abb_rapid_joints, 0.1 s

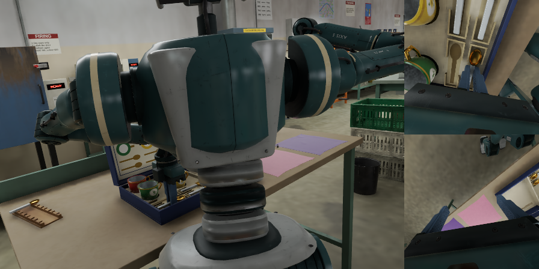R joints 150 87 -125 125 -73 108 -140, 305 -371 308, 0 0 -100, 0 100 0, 110. L joints 73 35 -105 129 -117 81 36, 283 99 45, 1 0 -100, -88 -47 -1, 9. Torso joints 419. Base. Camera -557 139 449, 95 -18 -24, -20 -97 -10
T_ROB_R: MoveAbsJ [150.0,87.2,-125.3,125.2,-73.2,108.5,-140.2], vmax, fine, tool0;
T_ROB_R: g_MoveTo 110.0;
T_ROB_L: MoveAbsJ [73.1,35.2,-104.7,128.6,-117.0,80.6,35.7], vmax, fine, tool0;
T_ROB_L: g_MoveTo 8.9;
Set_torso [418.7];
Set_base [0.0,0.0,0.0];

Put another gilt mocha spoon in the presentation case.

T_ROB_L: MoveAbsJ [73.0,35.2,-104.8,128.5,-117.1,80.6,35.8], vmax, fine, tool0;
T_ROB_L: g_MoveTo 5.1;
Set_base [0.0,-0.2,0.0];
